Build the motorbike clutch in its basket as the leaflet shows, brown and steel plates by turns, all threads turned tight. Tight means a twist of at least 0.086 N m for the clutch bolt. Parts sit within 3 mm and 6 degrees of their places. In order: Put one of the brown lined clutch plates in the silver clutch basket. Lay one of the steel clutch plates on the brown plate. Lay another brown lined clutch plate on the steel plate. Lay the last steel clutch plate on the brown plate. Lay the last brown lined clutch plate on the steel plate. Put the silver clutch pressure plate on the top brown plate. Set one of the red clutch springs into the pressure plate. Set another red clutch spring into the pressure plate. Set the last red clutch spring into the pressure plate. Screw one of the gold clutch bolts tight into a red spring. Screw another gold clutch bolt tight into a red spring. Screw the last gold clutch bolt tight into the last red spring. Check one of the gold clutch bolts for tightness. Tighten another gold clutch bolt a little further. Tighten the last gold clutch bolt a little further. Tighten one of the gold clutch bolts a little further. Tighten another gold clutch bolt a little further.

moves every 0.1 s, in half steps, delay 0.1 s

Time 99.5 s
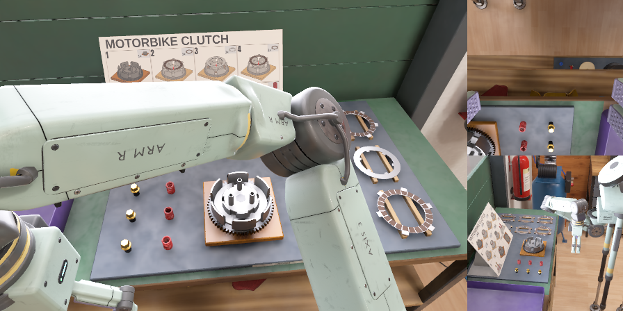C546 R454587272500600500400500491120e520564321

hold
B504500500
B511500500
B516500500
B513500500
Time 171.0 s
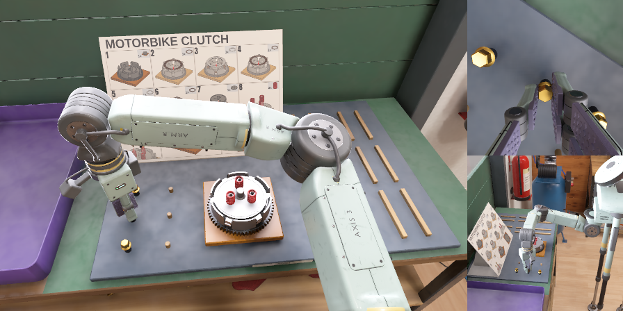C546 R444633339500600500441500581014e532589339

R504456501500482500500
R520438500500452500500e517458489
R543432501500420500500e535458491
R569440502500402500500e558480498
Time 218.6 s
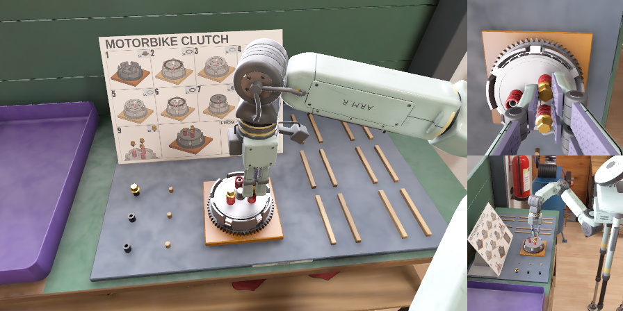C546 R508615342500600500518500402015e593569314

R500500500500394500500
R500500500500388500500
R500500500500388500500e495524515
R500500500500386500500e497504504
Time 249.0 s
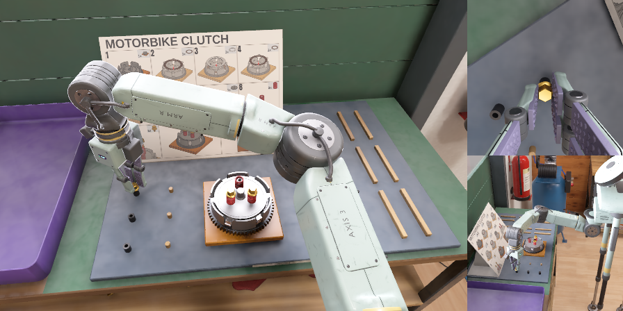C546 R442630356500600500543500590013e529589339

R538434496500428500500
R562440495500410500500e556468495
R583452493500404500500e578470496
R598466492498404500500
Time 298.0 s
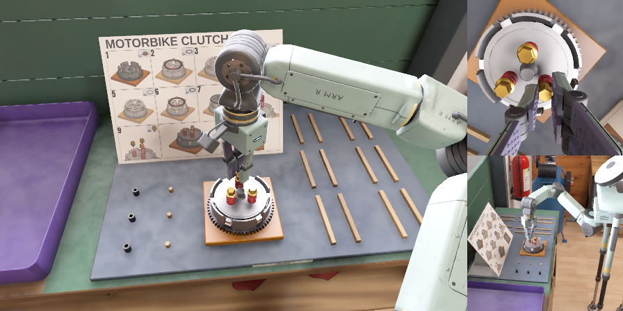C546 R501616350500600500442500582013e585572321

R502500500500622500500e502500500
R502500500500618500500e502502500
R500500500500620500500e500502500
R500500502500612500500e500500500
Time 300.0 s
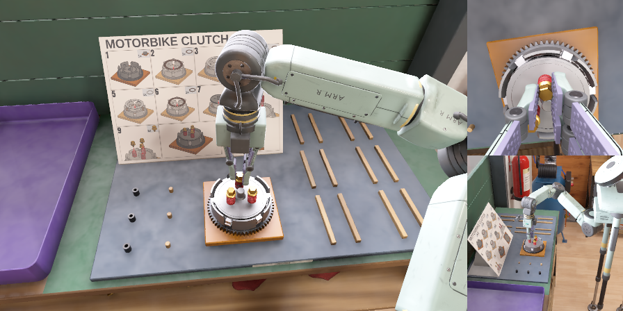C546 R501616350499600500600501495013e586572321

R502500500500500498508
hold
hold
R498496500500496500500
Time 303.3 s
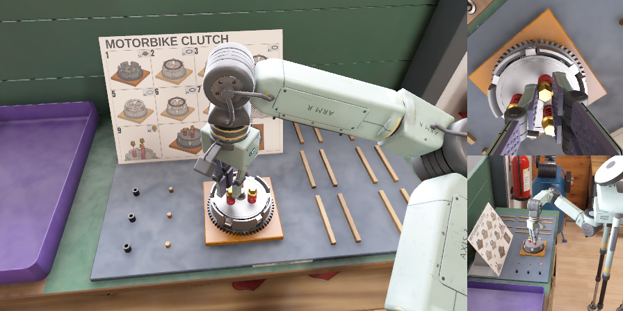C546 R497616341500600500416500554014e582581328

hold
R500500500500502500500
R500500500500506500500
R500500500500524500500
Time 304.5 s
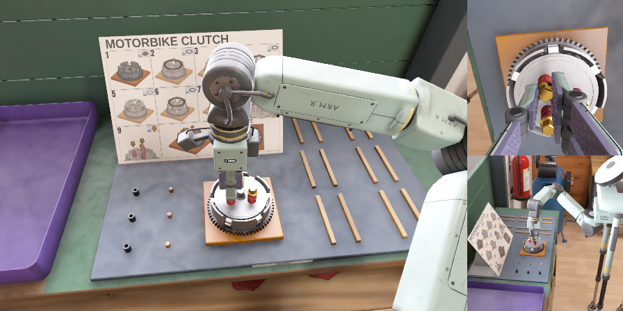C546 R497616340500600500508500600013e584572322

R500500500500544500500
hold
R500500500500502500500
hold
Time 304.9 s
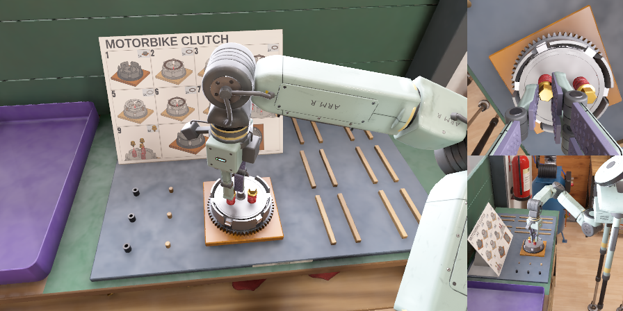C546 R497616340500600500536500593013e584571322

hold
R500500500500530500500e499510506
R500500502500560500500e499510506
R500500502500580500500e500504502
R500500502500584500500e500500500
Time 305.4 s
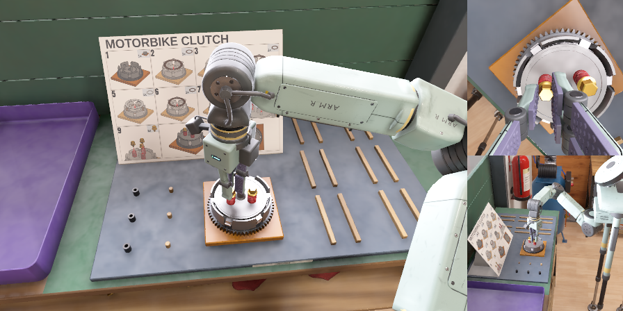C546 R497616340500600500559500581013e584572322

R502500500500588500500e500502500
R502500500500582500500e499508504
R500500500500552500500
hold
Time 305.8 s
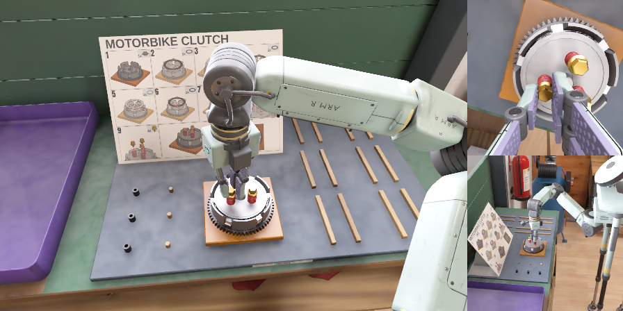C546 R497616341500600500593500537013e584573323

hold
R500500500500502500500
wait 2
R500500500500500500510
R500500500500500500508
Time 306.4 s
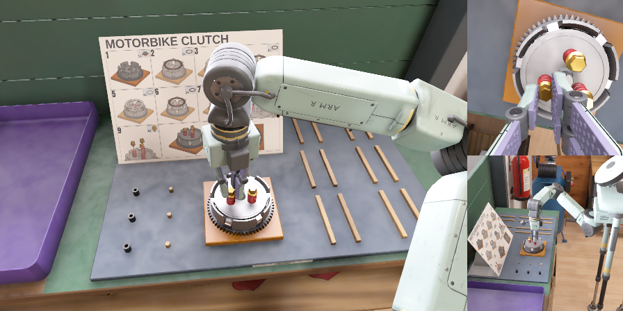C546 R497616341500600500595500532013e584573323

hold
hold
R500498500
R500488500500492500500
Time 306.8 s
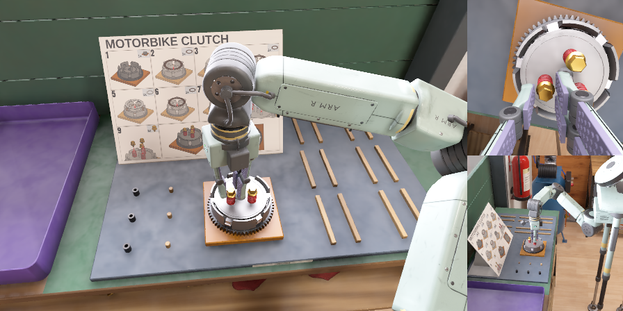C546 R497616341500600500595500532021e584573322

R502478500500480500500
R512480500500456498500
R520488500500430500500
R530496502500414500500
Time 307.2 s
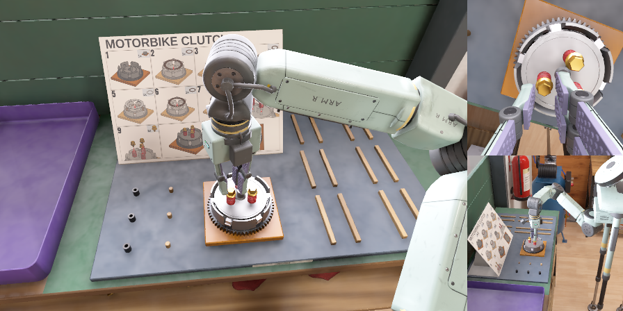C546 R498613341500600500589500546021e584573323

R534500503500410500500e523526499
R534500503500410498500e525508489
R532500503500414500500e526498483
R522506502500430500500e518510491
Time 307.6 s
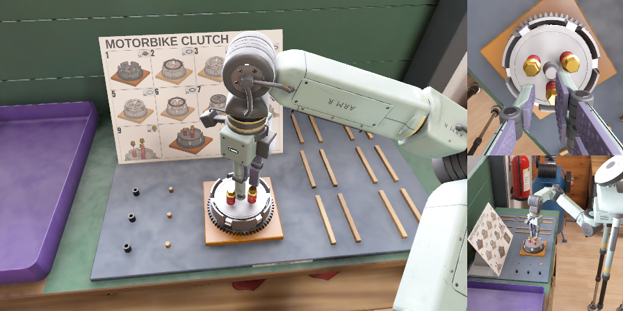C546 R504612341500600500545500590021e589579323

R514512503500448500500e514506493
R506518501500470500500e508496491
R502518500e506486489
R502512498
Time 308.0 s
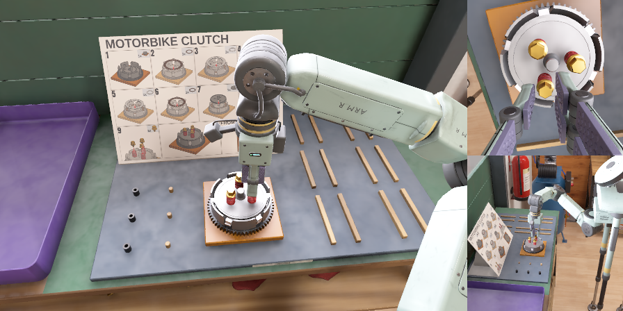C546 R508614342500600500507500600021e592579321

hold
R500500500
hold
R500502500500500498479
hold
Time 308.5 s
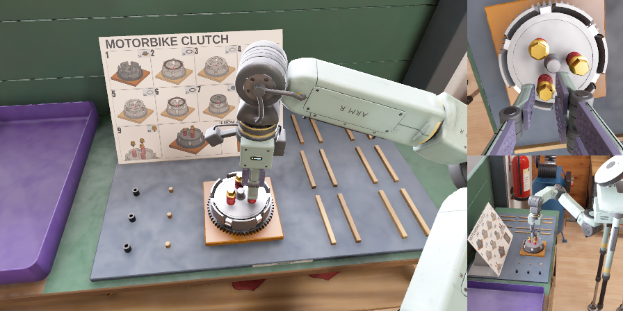C546 R508616341499600500507500600021e593579320

R500500500500500500500
hold
hold
hold
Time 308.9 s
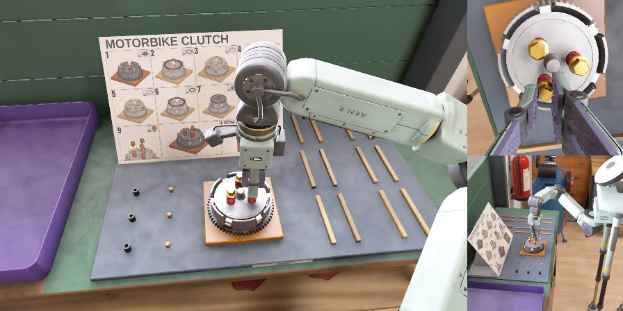C546 R508616342500600500507500600014e592579320

hold
R500498500500504500500
R500498500500512500500
R500498500500536500500
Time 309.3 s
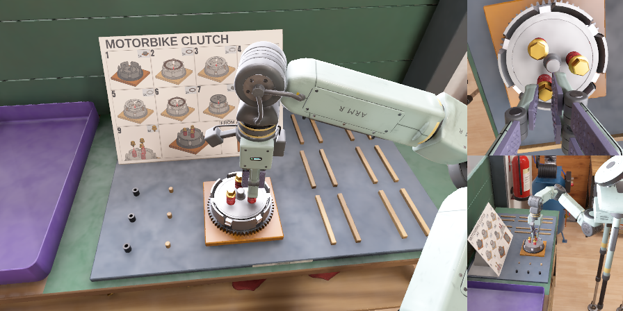C546 R508616342500600500508500600013e592578320

R500498500500562500500
R500498500500584500500
R500498500500594500500e500480488
R500498500500600500500e500486492
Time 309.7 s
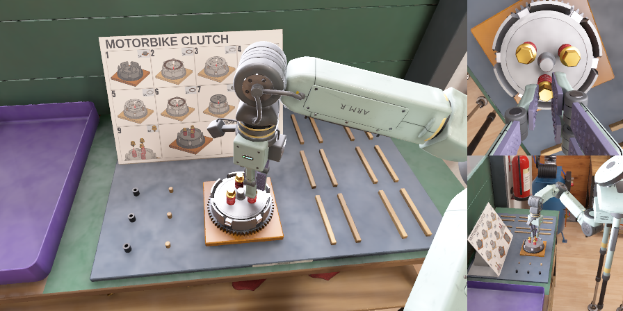C546 R508616341500600500544500590013e593573317

R500500500500592500500e500502502
R502500500500560500500e499506504
R502500500500524500500
hold
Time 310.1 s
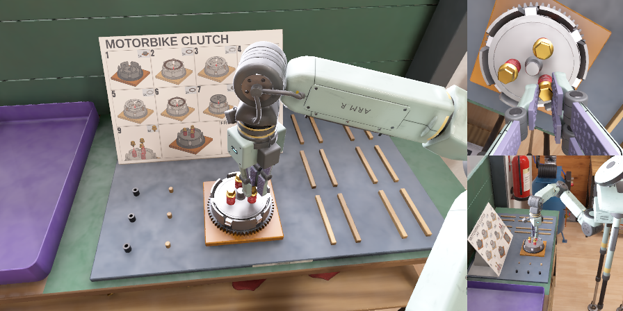C546 R508616341500600500587500550013e593573317

hold
R500500500500530500500e499492496
R500500500500560500500e498498500
R500500500500578500500e499492496
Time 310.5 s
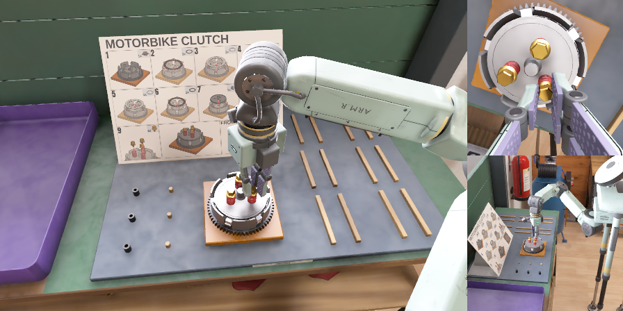C546 R508616341500600500591500541013e593572316

R500500500500584500500e498496498
R500500498500586500500e498494498
R500500498500580500500e500498500
R500500498500554500500
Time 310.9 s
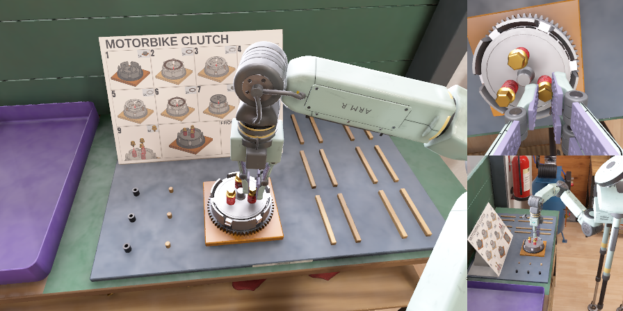C546 R508616342500600500599500486013e593572316

hold
hold
R500500498498502500500
hold
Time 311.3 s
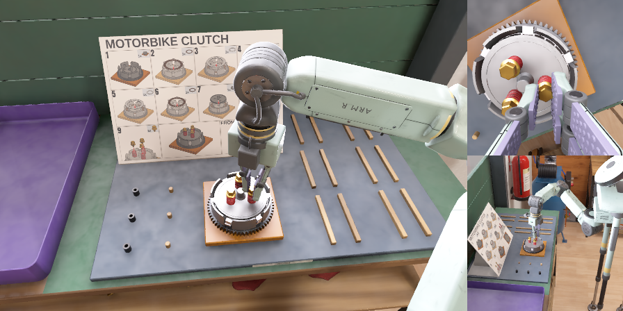C546 R508616342500600501593500464013e593571316

R500500498498506500500
R500500498500530500500e499508504
R500500498500558500500e499508504
R500500498498578500500e500502502
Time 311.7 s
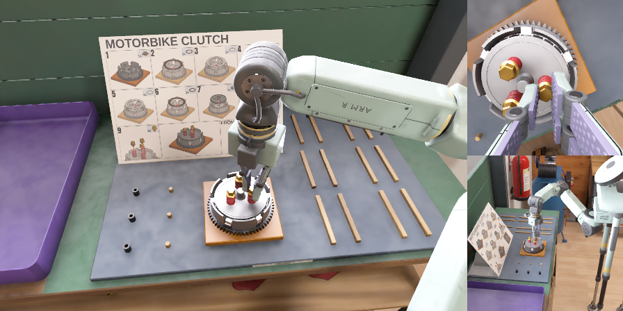C546 R508616342500600500590500456013e593571316

R500500498498582500500e498500502
R502500498500586500500
R502500498500580500500e500484490
R500500498498554500500
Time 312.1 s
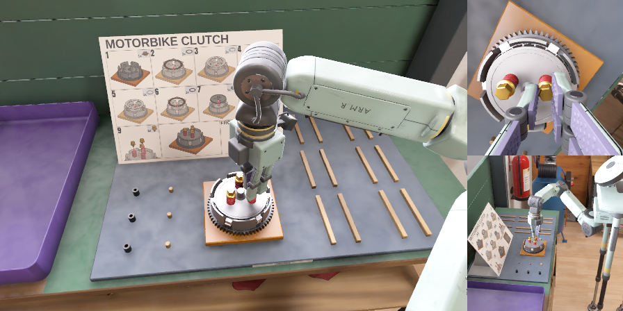C546 R508616342500600500553501415013e593571315

R500500498
R500500498500504500500
hold
hold
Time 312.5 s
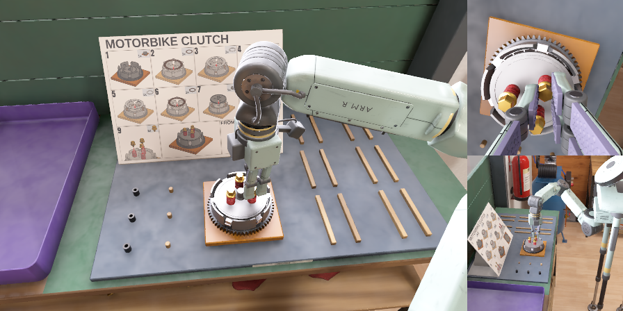C546 R508616342500600500532500405013e593569315

R500500498498500500512
hold
hold
hold
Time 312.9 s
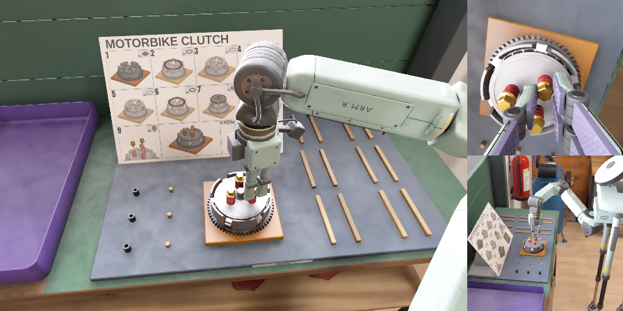C546 R508616341500600500531500405019e593569315

R500498502
R500484502e498500502
R500466500e494494499
R501444494e493482493
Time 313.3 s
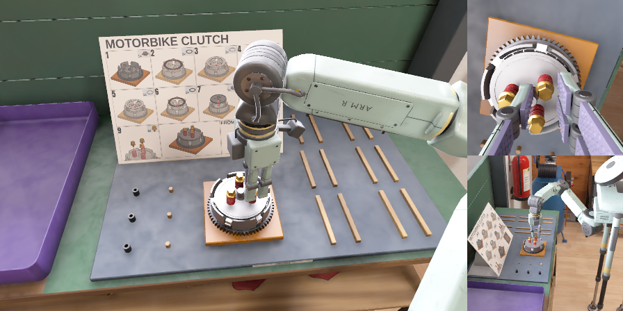C546 R508615342500600500531500405025e593569315

R501430486e491470486
R502424470e494466480
R505430458e499468477
R505444458e500474480
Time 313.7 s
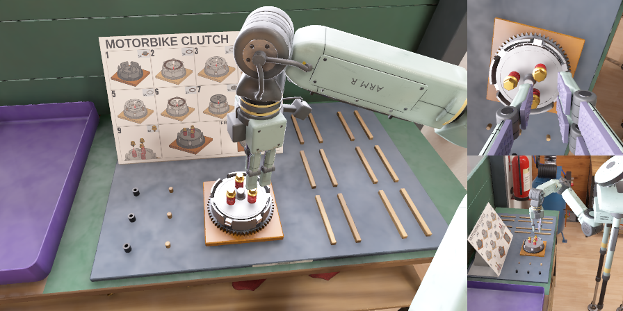C546 R508602339500600500531500405025e591564312

R503466466e501484486
R502486482
hold
R500500500500500500500
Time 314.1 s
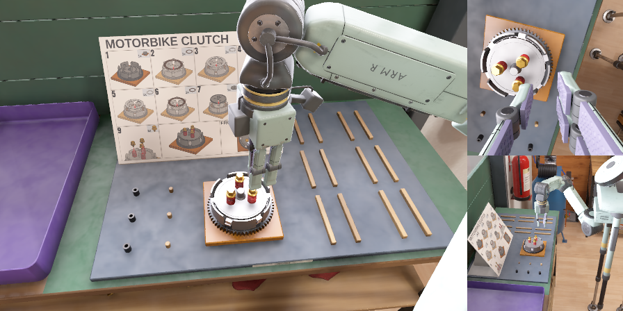C546 R509594332500600500531500405025e592561309

hold
hold
hold
hold
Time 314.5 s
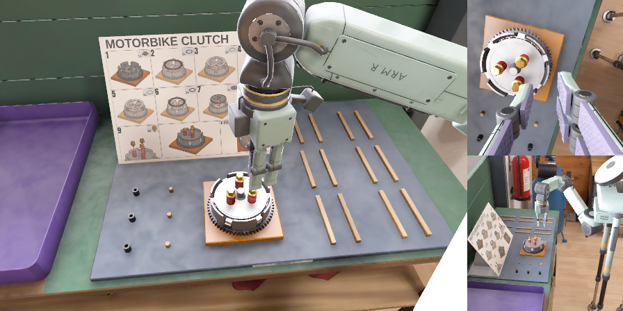C546 R509594331500600500531500405025e592561309

hold
hold
hold
hold
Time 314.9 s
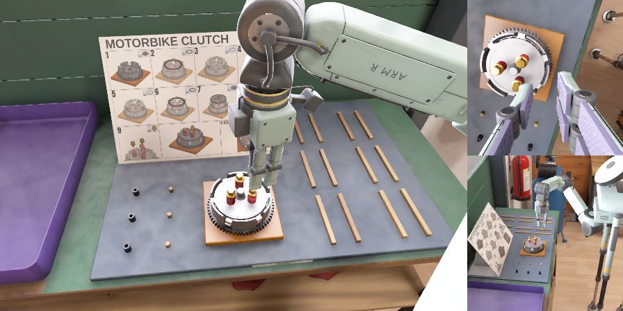C546 R509594332500600500531500405025e592561309

done
